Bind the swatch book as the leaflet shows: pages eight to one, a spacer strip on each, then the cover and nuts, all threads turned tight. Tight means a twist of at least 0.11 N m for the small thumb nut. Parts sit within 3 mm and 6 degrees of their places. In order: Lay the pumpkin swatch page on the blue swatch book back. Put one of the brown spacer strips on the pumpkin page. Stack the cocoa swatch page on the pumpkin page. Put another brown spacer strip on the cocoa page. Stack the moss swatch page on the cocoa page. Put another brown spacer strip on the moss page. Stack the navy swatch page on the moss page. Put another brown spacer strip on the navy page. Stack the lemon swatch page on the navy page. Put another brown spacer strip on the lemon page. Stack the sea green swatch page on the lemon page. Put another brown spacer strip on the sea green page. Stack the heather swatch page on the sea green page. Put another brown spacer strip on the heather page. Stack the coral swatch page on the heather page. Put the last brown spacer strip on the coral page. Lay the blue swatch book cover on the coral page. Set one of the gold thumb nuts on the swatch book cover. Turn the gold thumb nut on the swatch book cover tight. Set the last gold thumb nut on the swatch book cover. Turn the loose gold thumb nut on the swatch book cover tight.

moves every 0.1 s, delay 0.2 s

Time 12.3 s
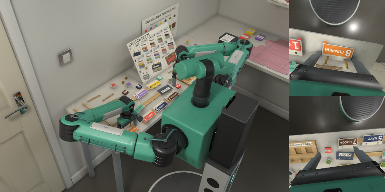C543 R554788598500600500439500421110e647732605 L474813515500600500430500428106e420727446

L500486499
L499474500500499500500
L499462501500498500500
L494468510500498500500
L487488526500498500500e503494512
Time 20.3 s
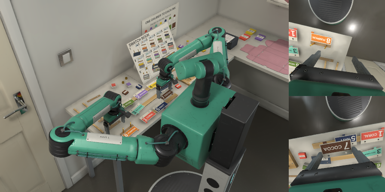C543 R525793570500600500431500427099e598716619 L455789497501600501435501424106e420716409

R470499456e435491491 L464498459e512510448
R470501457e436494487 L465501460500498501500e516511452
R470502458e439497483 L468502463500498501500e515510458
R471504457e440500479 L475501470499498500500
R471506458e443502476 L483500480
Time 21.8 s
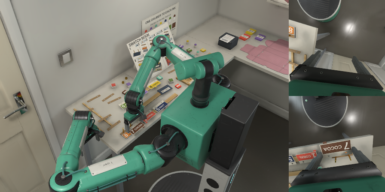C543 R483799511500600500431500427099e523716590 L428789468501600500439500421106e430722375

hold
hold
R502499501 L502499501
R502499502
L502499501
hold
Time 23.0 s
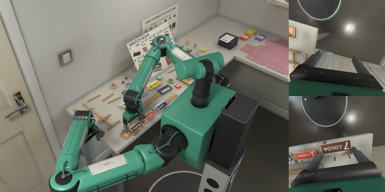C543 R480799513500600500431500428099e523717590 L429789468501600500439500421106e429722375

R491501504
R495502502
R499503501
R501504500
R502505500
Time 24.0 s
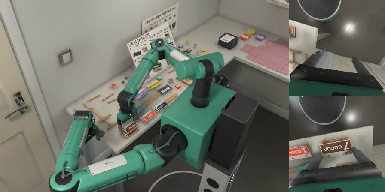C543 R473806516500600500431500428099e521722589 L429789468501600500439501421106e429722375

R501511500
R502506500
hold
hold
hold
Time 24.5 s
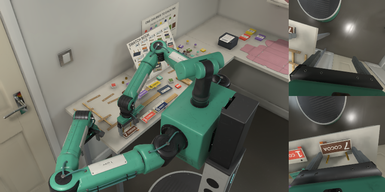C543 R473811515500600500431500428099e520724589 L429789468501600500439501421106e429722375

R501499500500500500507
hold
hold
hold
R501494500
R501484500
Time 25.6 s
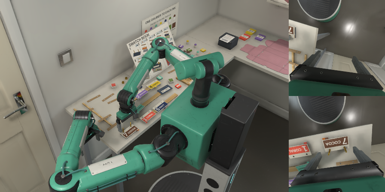C543 R470796519498600501430500429106e524715591 L429789468501600500439501421106e429722375

R466492543502502502500e505499504
R466494542502501502500
R466495542503501502500
R466498543503502502500
R466500544503502503500
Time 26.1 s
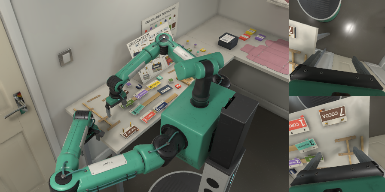C543 R451792542495600505428500431106e527716593 L429789468501600500439501421106e429723375

R466503543503502503500
R466506542
R466509542502501502500e488513490
R466511542503502503500
R467511541503502503500
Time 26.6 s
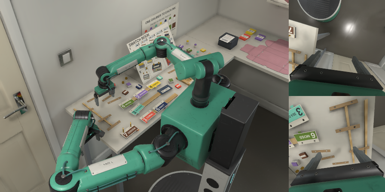C543 R432794566493599509425500433106e523721591 L429789468501600500439500421106e429723375

R468511540503502503500
R473510534
R480508525502501502500
R489504515
R496501505
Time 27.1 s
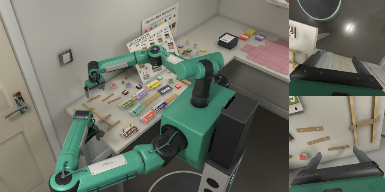C543 R416800586490599513423500436106e514731582 L428789468501600500439500421106e430723375

hold
hold
R502499500
R501503499
R499511498
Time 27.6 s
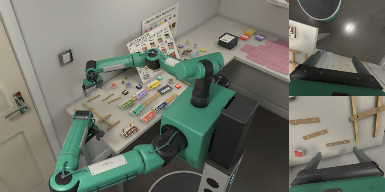C543 R414800587489598513423500436106e513732581 L429789468501600500439501421106e430723375

R498517497
R499520498
R501519499
R502517500
R502512500
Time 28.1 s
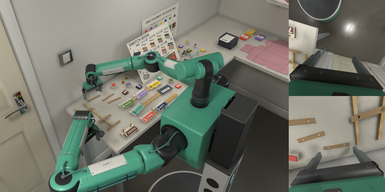C543 R413809587489598513423500436106e511737578 L429789468501600500439501421106e430723375

hold
hold
R501501499501500500500
hold
hold
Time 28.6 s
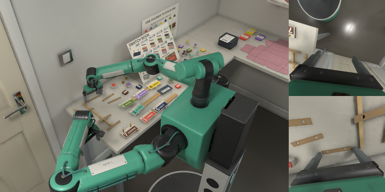C543 R413812587489598514423500436106e511739578 L429789468501600500439500421106e429723375

R502501500500500500491
hold
hold
R501501499
R501496499
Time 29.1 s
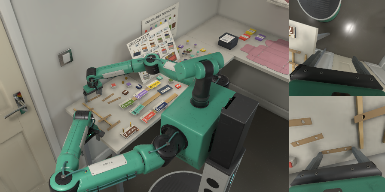C543 R413812587488598514423500436099e511739578 L429789468501600500439501421106e429723375

R501486499500500500497
R502472499
R505459497500499500500
R513460488500498500500
R524473473500498500500
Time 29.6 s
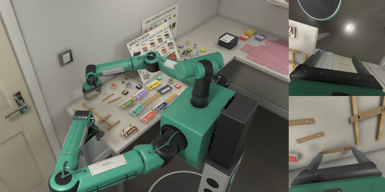C543 R414802586488598514424500435099e513732580 L429789468501600500439501421106e430723375

R532485463500498500500e518478519
R536490460e517479516
R536492459499498500500e514482512
R536495458e511488509
R536497459499498499500e508491506
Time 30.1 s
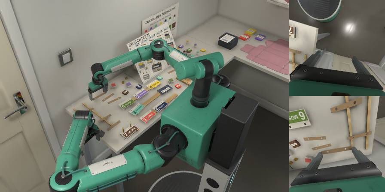C543 R431792565487598514426500432099e523719590 L429789468501600500439501421106e429722375

R536499459e506490503
R536501459500498499500e503493501
R536503459500498500500e500496499
R536506459e498496497
R535508459499498499500
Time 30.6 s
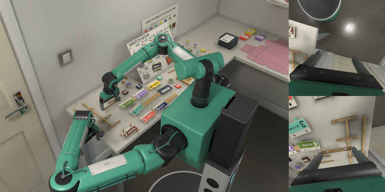C543 R450793542487598514429500430099e526713592 L429789468501600500439501421106e429722375

R534508460
R533509461500498500500
R528507467
R522505476499499500500
R513503486
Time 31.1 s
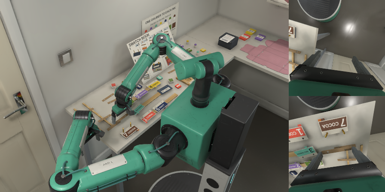C543 R467798522487598513431500428099e523712588 L429789468501600500439501421106e429722375

R506501495
hold
R502499500
hold
R502499499
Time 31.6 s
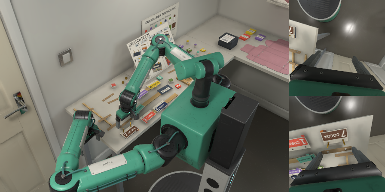C543 R469799520487598512431500428099e522713587 L429789468501600500439500421106e429722375

R504500498
R505500496500500499500
R505500496
R504500497
R503502499
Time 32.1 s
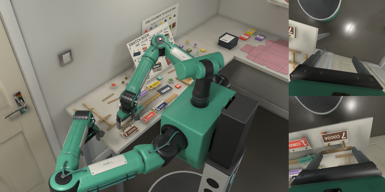C543 R470799518488598512431501428099e521713587 L429789468501600500439501421106e429722375

R502504500
R501505500e498501498
R501507500
R501510500
R502512500
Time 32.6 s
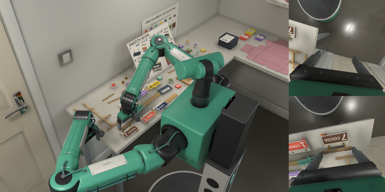C543 R471802518488598512431501428099e520714586 L429789468501600500439501421106e429722375

R502512500
R501512500
R501512500
R502509500
R502504500
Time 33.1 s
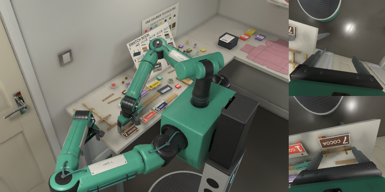C543 R471810518488598512431501428099e519718586 L429789468501600500439501421106e429722375

hold
hold
R501499501500500500507
hold
hold
R501499500
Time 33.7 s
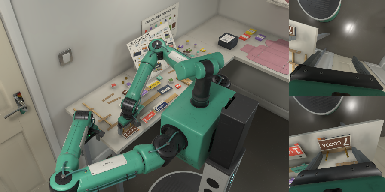C543 R471810518488599512431501428106e519719586 L429789468501600500439501421106e429722375

R501497500 L502499501
R501489500 L504499506
R502479501 L506498513
R505468507499501500500 L508498519500501500500
R509463515 L510498523
R517473529499501499500 L511498528501501501500
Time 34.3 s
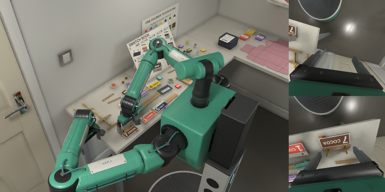C543 R472802519488599512431500428106e521714588 L430789473501600500439501421106e427721380

R524488540499502499500e538491531 L512498531501502501500
R528495547499502499500e544495533 L514498533500502500500e489491537
R528495548499501499500e547498532 L514498534500502500500e491492539
R528496548499501498500e550501530 L513499534500502500500e492494539
R528495546499501498500e551502526 L513500533500502500500
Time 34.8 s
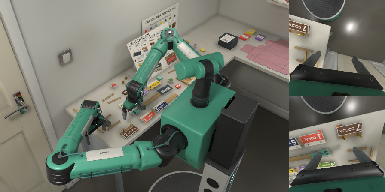C543 R484794540490599510429500430106e543709604 L437788490500600500436500423106e421717399

R528495546499502499500e552502522 L513500533
R528496547499502499500 L514500534500502500500
R527496548 L514501534
R527497547500501498500 L513501533501502500500
R527498546499502498500e551507509 L513502533501502500500
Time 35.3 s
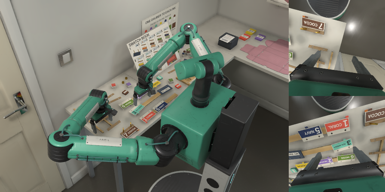C543 R498792567492599508427500432106e574711616 L444789509500600500434500425106e419716420

R527499546e549508505 L513502533
R528500547500501499500e549510503 L513502533500502501500
R527500547499501499500e545511500 L513502533
R527502547499502499500e541511498 L512503533501502500500
R526502545500502499500 L512504532501502500500
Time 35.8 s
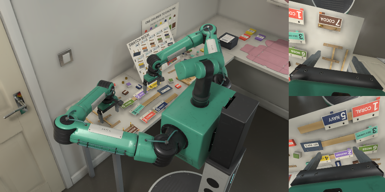C543 R514792593494600506425500433106e603716619 L451790528500600500431500427106e421716441

R526503545500501498500 L512504532501502500500
R527504546499501498500 L513504532500502500500
R527505546499502499500 L512504532500502500500e513502535
R526505546500502499500 L512505532e514503534
R526505546500501499500 L512505532501501501500
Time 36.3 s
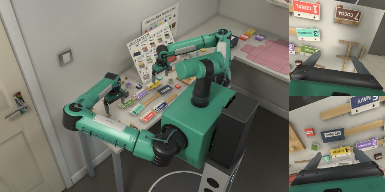C543 R528794619497600503424500435106e622723616 L458793546500600500428500430106e426718460

R526505545499501499500e513505496 L512505531501502500500
R527506545499502499500e509503497 L512505531501502500500
R526506545500502499500 L511506529501502500500
R525506544500501499500 L510505526
R524505541500501499500 L508504522500501501500
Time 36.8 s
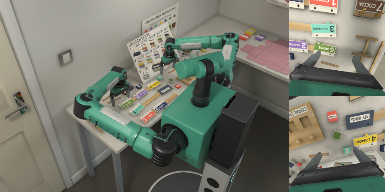C543 R543798645498600501422499438106e631727613 L465796564500600500426500432106e435722477

R519504532500501499500 L507504518500501501500
R513502521500501499500 L506503513
R506500510 L503501506501501500500
hold
R500498498
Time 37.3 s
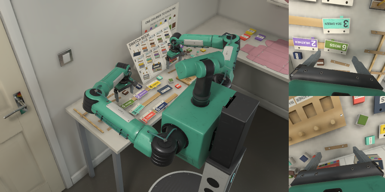C543 R552801661500600500421500439106e631728613 L468799574500600500425500434106e440725485

hold
hold
hold
R500498498
R499498497 L499499498
hold
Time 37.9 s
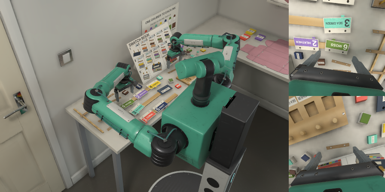C543 R552801661500600500421500439106e631728613 L468799574500600500425500434106e440725485

hold
hold
L502507498
L503516498
L503521498
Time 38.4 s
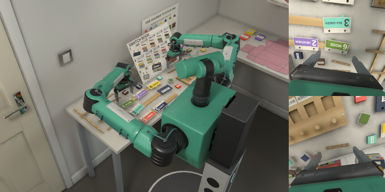C543 R552801661500600500421500439106e631728613 L468800573500600500425500434106e440726485

L503520499
L502518499500500500500
L501516498
L500509499
L500502499
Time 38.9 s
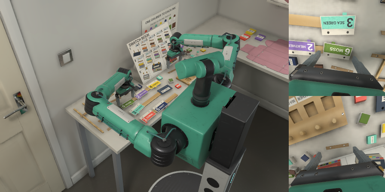C543 R552801661500600500421500439106e631728613 L469811573500600500425500434106e441732487

hold
hold
L500499499500500500490
hold
hold
hold
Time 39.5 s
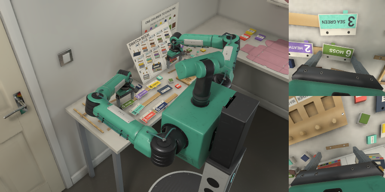C543 R552801661500600500421500439106e631728613 L469812573500600500425500434099e441732487

L500494498
L500485498
L501472497
L502460494500499500500
L504462482
L507476464500498500500
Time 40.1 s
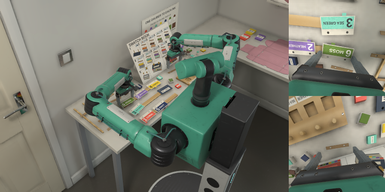C543 R552801661500600500421500439106e631728613 L469803573500600500425500434099e440726485

L509487451500498499500e481483469
L510492447500498499500e481486466
L511495447499498499500
L512499447499498500500
L511503447499498500500
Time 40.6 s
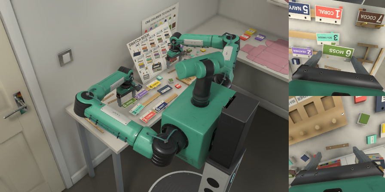C543 R552801660500600500421500439106e631728613 L474793548500600501428500431099e430717467

L511507447
L510509448500498499500
L510510450e491501472
L509509458499498500500e493500478
L507506469e495501484
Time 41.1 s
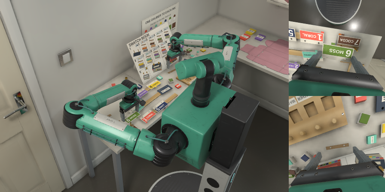C543 R552801660500600500421500439106e631728613 L479797520500600501430501429099e423716449

L504504481e498502492
hold
hold
hold
hold
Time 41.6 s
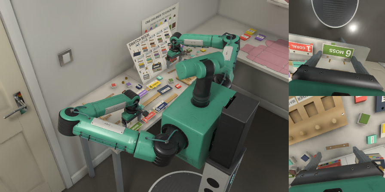C543 R552801661500600500421500439106e631728613 L481799511500600500431500428099e421716445

L493500502
L486502506501500500500
L485503507502500500500
L487502506
L492502503
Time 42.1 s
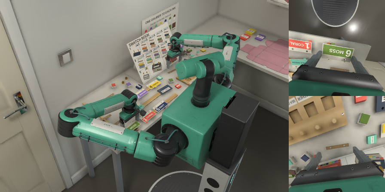C543 R552801661500600500421500439106e631728613 L476800514500600501431501428099e421718443

L498503500
L500505499
R500500499 L501506498
R499507499 L501508498
R499514498 L500511499
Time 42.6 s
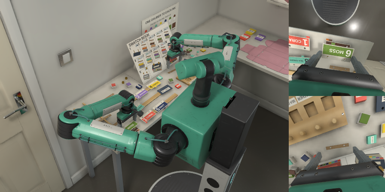C543 R552801661500600500421500439106e631728614 L475802515500600501431501428099e420719443

R500518498e492499503 L500512499
R500519499 L500511499
R500517499 L500511499
R500515498 L500510499
R500508499 L501506498
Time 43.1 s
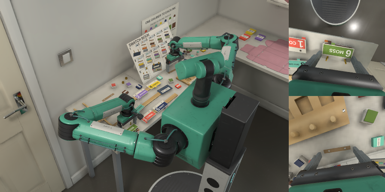C543 R551811661500600500421500439106e628729615 L474809515500600501431501428099e420723444

hold
L500500499
hold
R501499498500500499490 L500499499500500500510
L501499499500500500507e500497501
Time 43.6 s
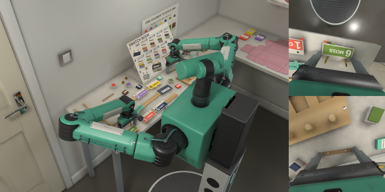C543 R551813661500600500421500439106e628729615 L474811515500600501431501428099e420725445

hold
L500499499
R500497499 L500497499
R500489499500500500500 L500490499
R500478499 L499480499
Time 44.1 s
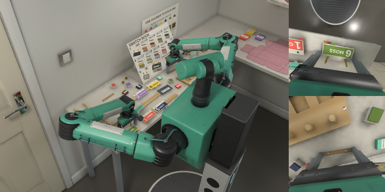C543 R551813660501600500421500439099e628729615 L475810515500600501431501428106e420724445

R499464496 L496468501
R495456491501499500500 L490461504
R486466475 L475470512e501486492
R478481460500499500500 L461485520e500495496
R474491454499498500500 L455493524e500501501
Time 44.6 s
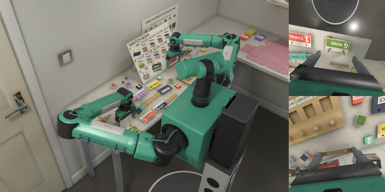C543 R549796655500600501421500438099e631727613 L469795518500600501431501428106e421716441

R473494452 L454494525e500503504
R473495451500499500500 L455496525500500500500e501505509
R473494450500498500500 L455498524e501507511
R474495451 L454501524e502508515
R473495451499499500500 L454503525
